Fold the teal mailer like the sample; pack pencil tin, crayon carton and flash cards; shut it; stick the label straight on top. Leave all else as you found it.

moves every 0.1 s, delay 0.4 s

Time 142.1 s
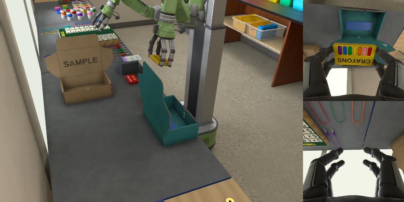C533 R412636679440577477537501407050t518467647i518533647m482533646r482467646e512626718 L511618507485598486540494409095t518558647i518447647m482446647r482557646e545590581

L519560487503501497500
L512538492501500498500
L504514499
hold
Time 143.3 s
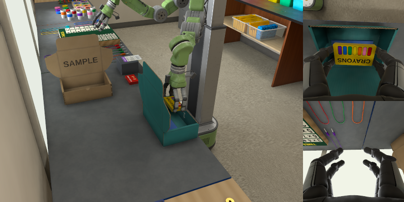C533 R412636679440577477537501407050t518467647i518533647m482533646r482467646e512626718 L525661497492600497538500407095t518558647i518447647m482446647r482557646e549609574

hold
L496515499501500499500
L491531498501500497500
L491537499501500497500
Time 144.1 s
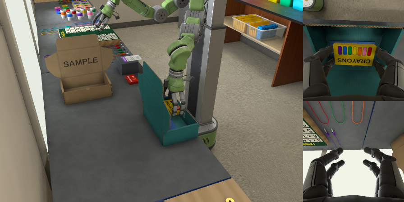C533 R412636679440577477537501407050t518467647i518533647m482533646r482467646e512626718 L524668497494600498538500407095t518558647i518447647m482446647r482557646e547610573

L500512501
L500506501
hold
hold
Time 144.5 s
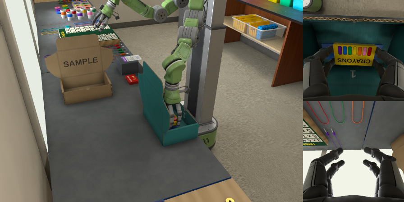C533 R412636679440577477537501407050t518467647i518533647m482533646r482467646e512626718 L522681496496600499538501408095t518558647i518447647m482446647r482557646e546613571

Lt500493500i500511500m500511500r500487501
Lt500498500i500504500m500504500r500495500
Lt500501500i500499500m500499500r500501500
Lt500501500i500499500m500499500r500501500
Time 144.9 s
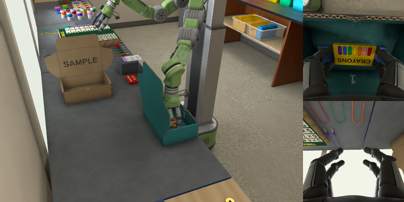C533 R412636679440577477537501407050t518467647i518533647m482533646r482467646e512626718 L522684496497600499538500408095t518558647i518447647m482446647r482557646e545614571

Lt500502500i500498500m500498500r500502500
Lt500502500i500498500m500498500r500502500
Lt500505500i500492500m500494500r500505500
Lt500503500i500491500
Li500491500r500502500
Lt500499500i500498500
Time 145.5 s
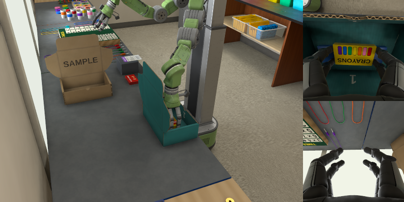C533 R412636679440577477537501407050t518467647i518533647m482533646r482467646e512626718 L522684496497600499538500408099t518560646i518445646m482444647r482559646e545614571

Li500501500
hold
L500498501
L500493501
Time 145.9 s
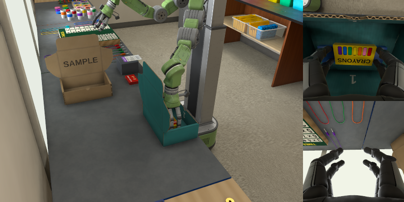C533 R412636679440577477537501407050t518467647i518533647m482533646r482467646e512626718 L522684496497600499538500408111t518563646i518436646m482438647r482563646e545614571

L501485502
L503472502
L505460503499500502500
L508452504499500503500
L512453506499500504500
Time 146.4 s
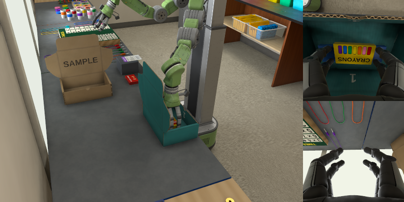C533 R412636679440577477537501407050t518467647i518533647m482533646r482467646e512626718 L521682496496600499538500408109t518563646i518437646m482438647r482562646e545614571

L509469504
L504488503
hold
hold
